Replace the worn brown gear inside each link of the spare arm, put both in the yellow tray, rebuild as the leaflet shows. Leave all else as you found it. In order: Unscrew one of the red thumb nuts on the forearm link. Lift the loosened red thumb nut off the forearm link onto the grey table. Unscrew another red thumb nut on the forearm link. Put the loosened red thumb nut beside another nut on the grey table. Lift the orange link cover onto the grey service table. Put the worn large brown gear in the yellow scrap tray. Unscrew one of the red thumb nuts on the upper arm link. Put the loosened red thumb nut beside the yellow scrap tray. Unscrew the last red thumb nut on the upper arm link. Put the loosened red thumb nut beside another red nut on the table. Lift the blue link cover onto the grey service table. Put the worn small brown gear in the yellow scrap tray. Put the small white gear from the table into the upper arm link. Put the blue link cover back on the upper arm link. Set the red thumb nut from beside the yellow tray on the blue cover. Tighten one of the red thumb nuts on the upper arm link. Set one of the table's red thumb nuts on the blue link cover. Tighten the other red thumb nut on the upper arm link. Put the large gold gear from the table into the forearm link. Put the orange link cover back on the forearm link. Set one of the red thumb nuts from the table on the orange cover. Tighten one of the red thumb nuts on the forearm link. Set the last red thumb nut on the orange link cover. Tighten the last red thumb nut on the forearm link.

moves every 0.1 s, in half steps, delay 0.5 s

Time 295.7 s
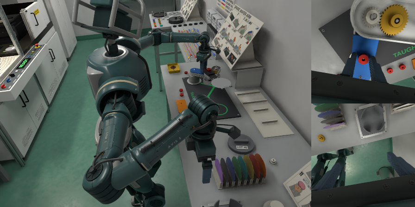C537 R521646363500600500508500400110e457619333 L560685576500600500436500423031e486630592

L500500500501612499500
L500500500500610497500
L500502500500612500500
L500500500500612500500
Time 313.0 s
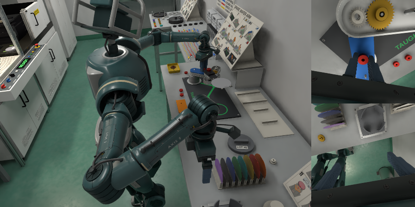C537 R521646363500600500508500400110e457619333 L560683576500600500425500434023e486630592

L487468499500516500500e489480509
L456462490501542499500
L426470481500570500500
L402486477500584500500
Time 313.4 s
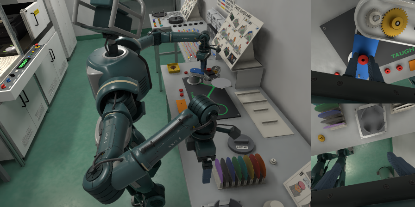C537 R521647363500600500508500400110e457619333 L560683576500600500447500415023e486630592

L391502474500590500500
L389526472500594500500
L394544474500596503500
L401562475500596503500
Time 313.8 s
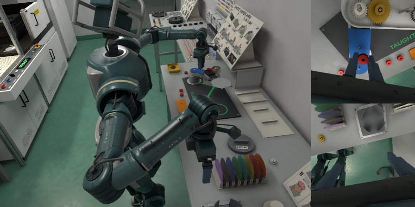C537 R521647363500600500508500400110e457619333 L553677575501600500430501428023e482627595

L409574478500594500500
L421582481500592500500
L436582485500584500500
L459580490500564500500
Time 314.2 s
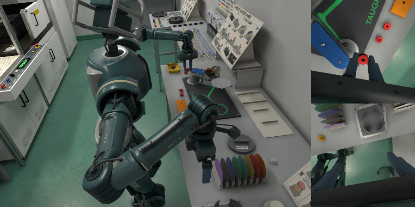C537 R521646363500600500508500400110e457619333 L531680570501600500401501487023e464624601

L479572493500542500500
L493550499500520500500
L499526501
L500510500
